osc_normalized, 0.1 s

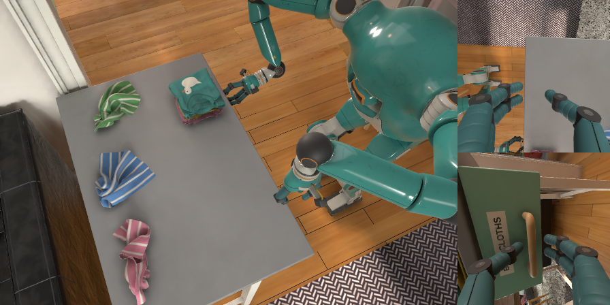R 485 -336 593, 95 0 -31, -31 0 -95, 32, tips 0 -25 146, 12 24 146, -12 24 147. L 549 237 890, -1 1 -100, 100 0 -1, 35, tips 0 27 145, 12 -25 146, -12 -25 147. Base. Camera 863 489 1740, -22 -45 -87, -91 41 2

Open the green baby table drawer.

[0.000, 0.000, 0.000, 0.000, 0.000, 0.000, 0.49, 0.000, 0.000, 0.000, 0.000, 0.000, 0.000, 0.000, 0.000, 0.000, 0.000, 0.000, 0.000, 0.000, 0.000, 0.000, 0.45, 0.000, 0.000, 0.000, 0.000, 0.000, 0.000, 0.000, 0.000, 0.000, 0.000, 0.000, 0.000]
